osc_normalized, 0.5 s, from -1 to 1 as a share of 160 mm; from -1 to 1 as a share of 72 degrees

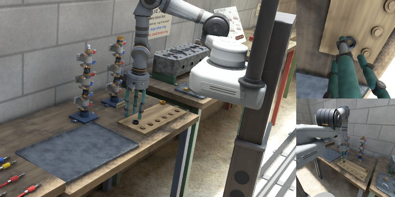R 442 -73 63, 1 0 -100, -67 -75 0, 52. Base. Camera -172 1478 812, 31 -87 -37, -92 -38 12

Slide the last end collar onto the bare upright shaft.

[-0.004, -0.020, -0.188, 0.000, 0.000, 0.000, 0.19, 0.000, 0.000, 0.000]
